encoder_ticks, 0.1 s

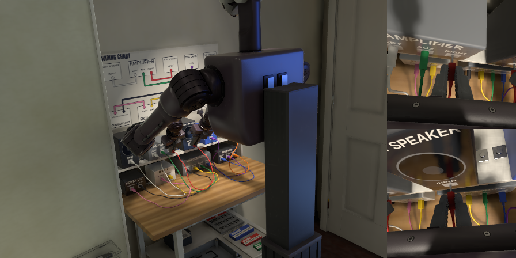R joints 18 10 -10 89 -38 -62 55, 631 -132 1030, 57 19 -80, 1 -97 -23, 10. L joints 49 19 -61 80 -42 -50 107, 630 0 1031, 57 -19 -80, -1 -97 22, 10. Torso joints 915. Base. Camera -714 736 1565, 81 -52 -27, -56 -82 -7
2250,2157,1932,3063,1620,1340,2671,10,2603,2269,1353,2953,1565,1478,3269,10,915,0,0,2048

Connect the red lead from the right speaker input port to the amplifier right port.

2275,2154,1929,3030,1626,1347,2663,0,2615,2255,1355,2918,1569,1493,3255,0,915,0,0,2048
